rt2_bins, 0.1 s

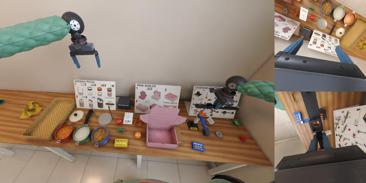R 542 -587 299, 0 2 -100, 99 -15 -1, 17. L 699 243 565, 0 0 -100, 0 100 0, 110. Base. Camera 144 -9 864, 72 -5 -69, -7 -100 0

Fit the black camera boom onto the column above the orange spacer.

0 130 127 123 128 128 128 255 128 128 128 128 128 128 0 128 128 128
